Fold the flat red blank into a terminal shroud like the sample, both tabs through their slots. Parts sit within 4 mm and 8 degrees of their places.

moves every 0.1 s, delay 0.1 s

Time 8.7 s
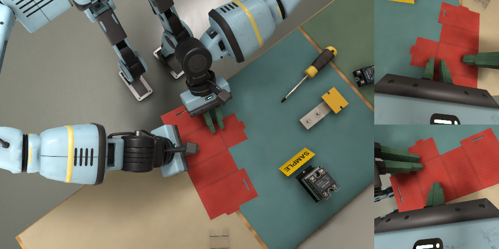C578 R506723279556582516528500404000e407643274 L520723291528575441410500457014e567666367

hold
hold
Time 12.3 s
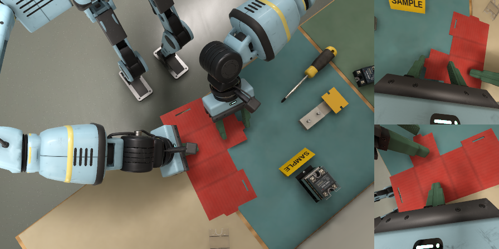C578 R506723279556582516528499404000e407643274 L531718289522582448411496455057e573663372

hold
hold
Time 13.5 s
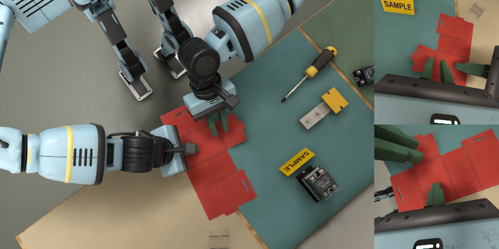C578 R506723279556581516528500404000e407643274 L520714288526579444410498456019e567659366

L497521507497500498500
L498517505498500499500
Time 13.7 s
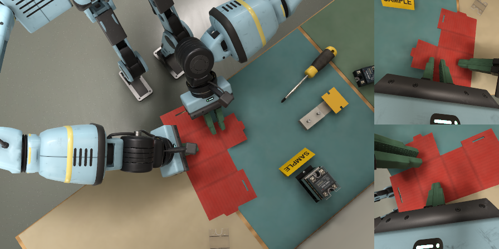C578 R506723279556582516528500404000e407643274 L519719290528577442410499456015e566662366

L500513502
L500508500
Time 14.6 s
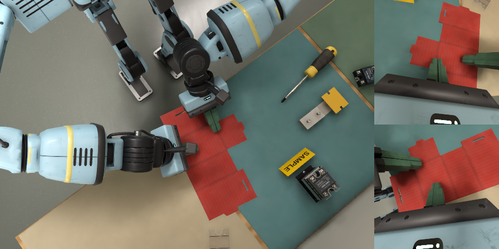C578 R506723279556582516528499404000e407643274 L519723291529575441410500456000e566666366

L500503499
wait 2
L499494498502501501516
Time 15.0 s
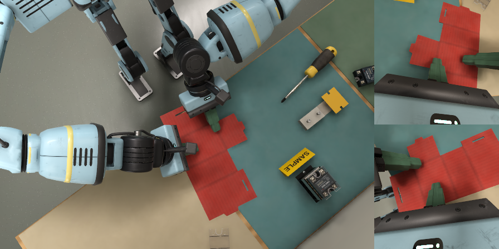C578 R506723279556582516528499404000e407643274 L519723291529575441410500456000e566666366

L500484497502501502540
L508479497502501503500e508484503
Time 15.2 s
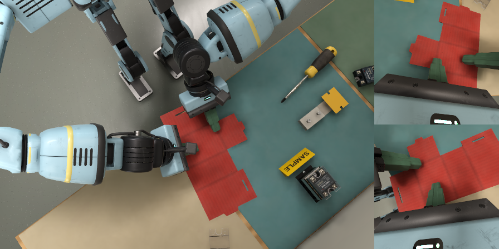C578 R506723279556582516528499404000e407643274 L519722291528576442410500457000e566665366

L516483499503501504540
L522490500504500504533
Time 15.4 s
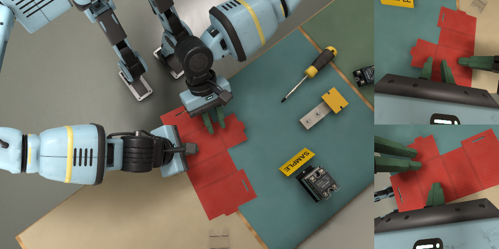C578 R506723279556582516528500404000e407643274 L519718290527577442410499457022e567662367

L525499500504500504523
L522508499503500503500
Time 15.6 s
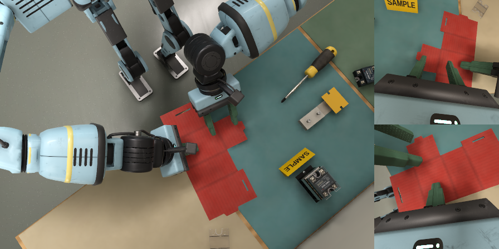C578 R506723279556582516528500404000e407643274 L525715291524580445410497457058e571660369

L516515499502500502500
L508517499
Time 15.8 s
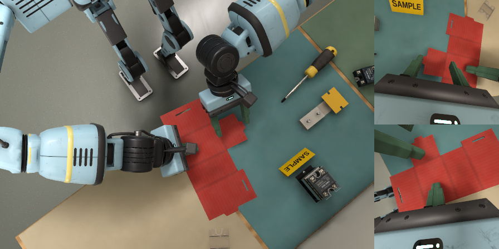C578 R506723279556582516528500404000e407643274 L530716290522582447410496457066e574660372

L502515499
L500509499
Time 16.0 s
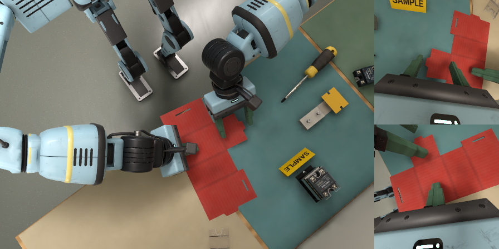C578 R506723279556582516528500404000e407643274 L532720290521582447410495457066e574662373

hold
hold
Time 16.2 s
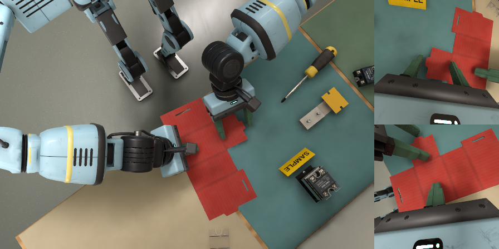C578 R506723279556582516528500404000e407643274 L531722290521582447410495457066e574664373

L495502497
L490502494500500500496
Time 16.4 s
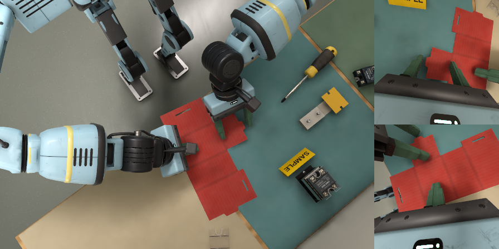C578 R506723279556582516528500404000e407643274 L531722290521582447410495457066e574664373

L492497495
L495491497500501501490
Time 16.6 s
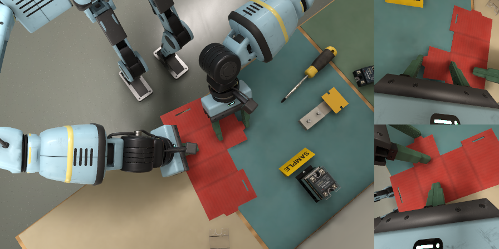C578 R506723279556582516528500404000e407643274 L530722289522582447410496457067e572664371

L495488497
L494487497500500501494e498490496
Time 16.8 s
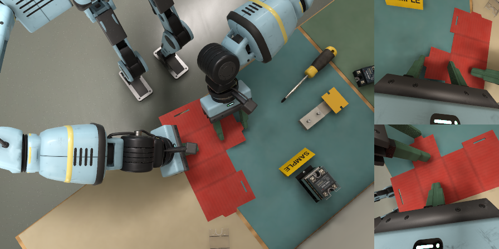C578 R506723279555582516528499404000e407643274 L529720289521582447410496457058e572663371

L493486496
L490488495499501501495
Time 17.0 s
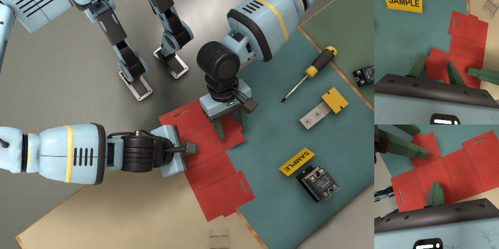C578 R506723279555582516528499404000e407643274 L529717288522582448410496457053e572661370

L490490495
L490491495500500500495
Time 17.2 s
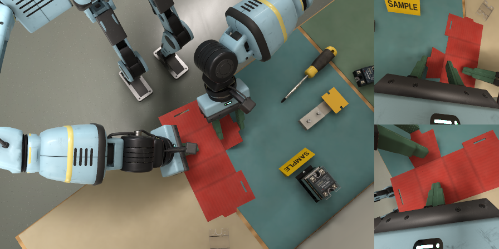C578 R506723279556582516528499404000e407643274 L527714288521582447410495457048e571659369

L491492496
L491495497500500500486
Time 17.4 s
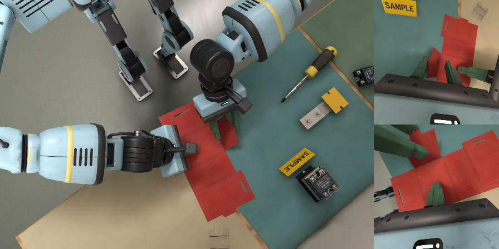C578 R506723279556582516528499404000e407643274 L524712287521582447410495457043e569658368

L492501501499500499500
L494509505497500497489
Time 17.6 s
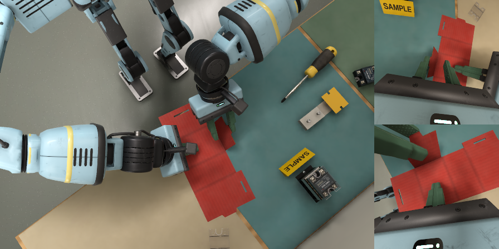C578 R506723279556582516528500404000e407643274 L522711286521582447410496457029e568658367

L495517509496500495500
L497521510496500495496
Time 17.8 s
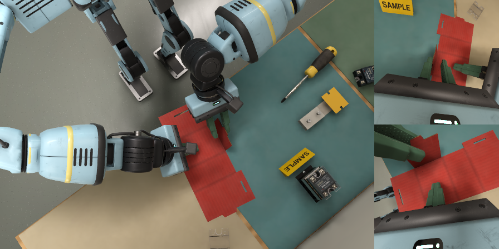C578 R506723279556582516528500404000e407643274 L521713287523581445410497457018e567659366

L498521508496500496500
L498519505
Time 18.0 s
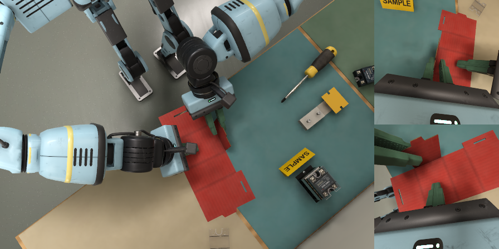C578 R506723279556582516528500404000e407643274 L520717290526578443410499457014e567662366

L499514502
L500509500
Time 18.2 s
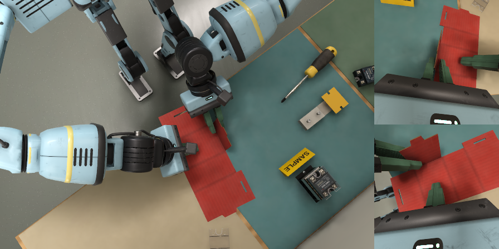C578 R506723279556582516528500404000e407643274 L519721291528576441410500457014e566664367

hold
L501503500500500500500
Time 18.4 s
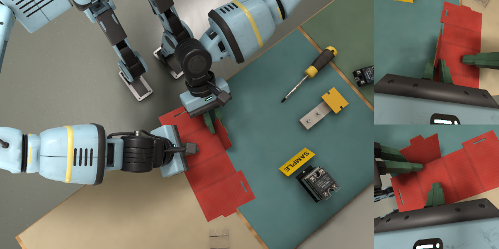C578 R506723279556582516528499404000e407643274 L519723291528576441410500457014e566665367

L501503500500500500486
hold
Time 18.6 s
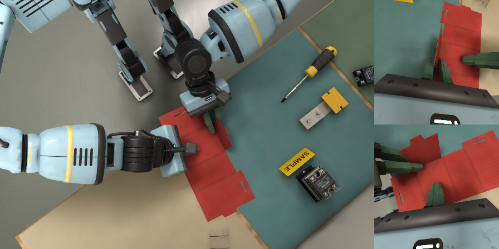C578 R506723279556582516528499404000e407643274 L519723291528576441410499457014e566665367

L502503500
R501505500
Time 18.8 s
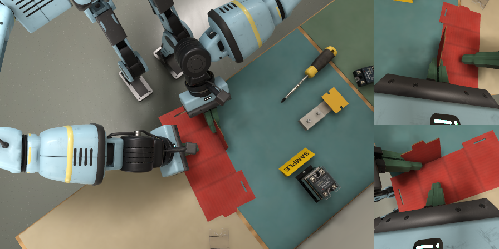C578 R506723279556581516528499404000e407643274 L519723291527576440410499457001e566666367

hold
hold
R486492491502501496500e480496503 L502501500499499499500
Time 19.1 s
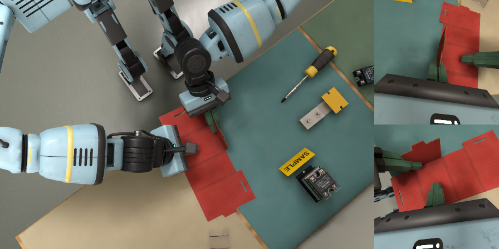C578 R506723279556581516528500404000e407643274 L519723291527576440409499458001e566666367

R473479480504502490500e457497508 L502498500496499498500e499497499
R474474468504503486500e454506510 L500494500491500495500
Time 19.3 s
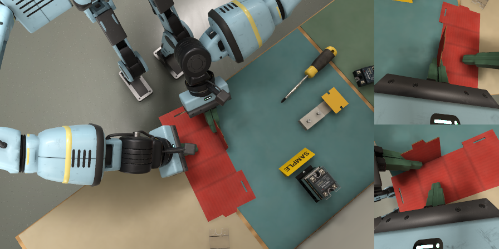C578 R504722278557580517528500404000e404642274 L519723291527575440410499457001e566666367

R482480460504504485500e465513509 L498490501486500492500
R493488455503506486500e484516504 L499490503484500492500e497500497
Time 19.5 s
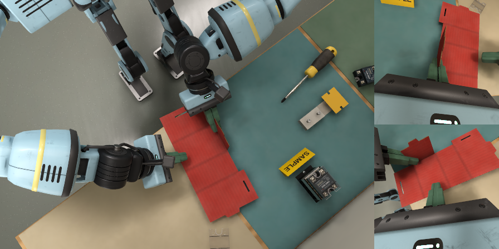C578 R499717273564575518526500403000e393643276 L519722291529572437410499457001e566665367

R505492454503506487500e500514500 L499489503483500492500e494489493
R514496456502505488500e515512495 L498490503484500492500e485469485
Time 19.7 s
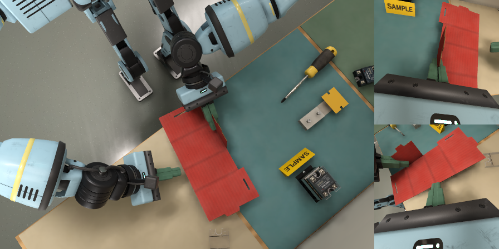C578 R496713261574565516521500402000e389647277 L518719292534560427410499457001e566665366

R521498460501505490500e525509493 L498493503487500494500e477458480
R531498474501504493500e532504492 L500496502493499496500e483471487
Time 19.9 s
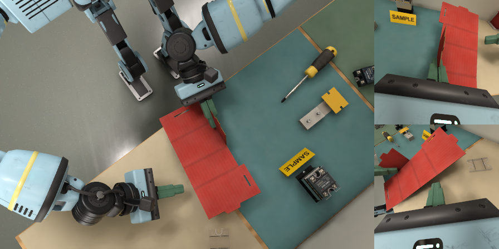C578 R498712251580558514517501401000e392649276 L518717293537548420409499458001e563659363

R540497491501502494500e536500493 L501499501498499499500e493491495
R542495505500500494500e531501495
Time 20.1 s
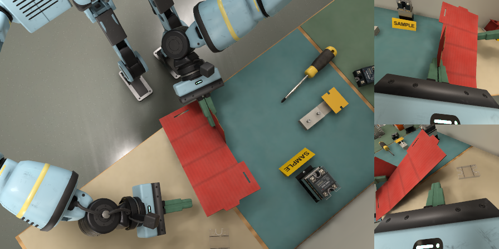C578 R504712244584553512514501401000e399651275 L518716293539542418410500457001e559652360

R536494513500497494500e525503497 L501501500501500501500
R521489516501494494500e514501499 L500503498505500502500e501492500
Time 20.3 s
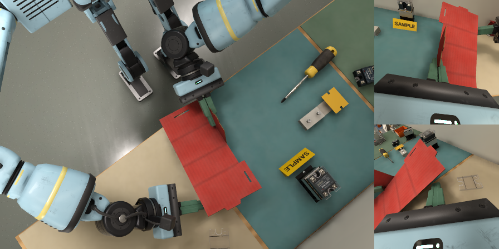C578 R514711245586549512514500401000e406651273 L518716293539541418410499457001e558651360

R507485517502492494500e502498500 L501506497510500504500
R497484522501490494500e495496500 L501509497514500506500
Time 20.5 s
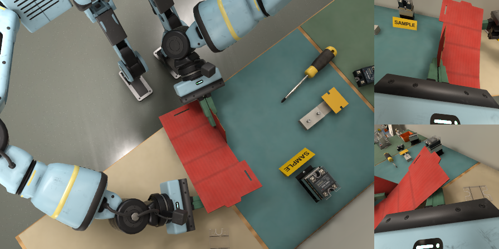C578 R519708248588545517518500402000e410651273 L518716293538545419410499457001e559650360

R491486527501489495500e490492501 L502510497515500507500
R487489530501489497500e490488501 L502509497515500507500
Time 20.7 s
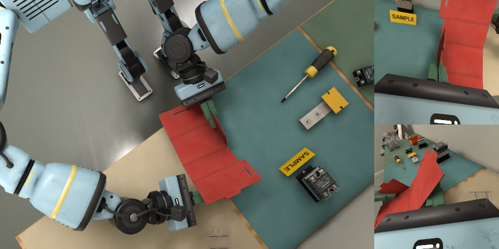C578 R519706251588541522523501403000e409650273 L518718292537551422410500457001e560649360

R485494532500489500500 L501509497515500507500
R486496530499491502500 L500508498513500507500e503495502
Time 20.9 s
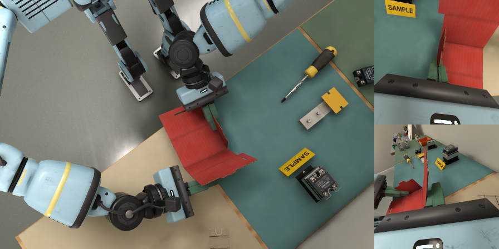C578 R516702260587538531534500406000e406647273 L519720291533564431410500457001e561647361

R488498526499494504500 L500507499510500505500e500496500
R491500520498497506500 L500504500505500503500
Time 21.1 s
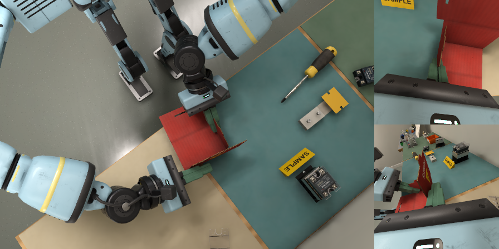C578 R513701266584539537540500408000e404645274 L519722291529572438410499457001e561647362

R494503513497499507500
R495505510496501508500
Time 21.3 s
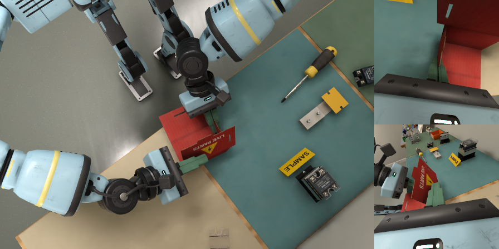C578 R511701271582543538542500409000e402642274 L519723291527576441410499457001e562646362

R494505511496502509500
R493505512497502508500
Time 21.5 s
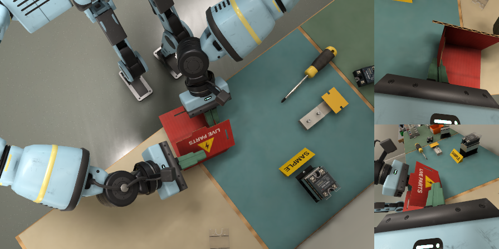C578 R510702273579549536541500409000e402638275 L519723291527576440409499458001e562646362

R494505511498501506500
R497504506499501504500e501494501
